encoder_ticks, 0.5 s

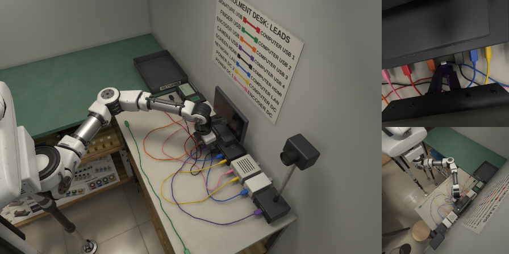R joints -46 96 88 90 -89 -85 -45, 835 7 36, 18 1 -98, 0 -100 -1, 16. Torso joints 540. Base. Camera 444 -601 976, 30 59 -75, 89 -45 1
1525,3143,3051,3075,1039,1082,1539,16,540,0,0,2048

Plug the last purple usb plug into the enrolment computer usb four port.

1553,3139,3050,3023,1038,1076,1562,0,540,0,0,2048
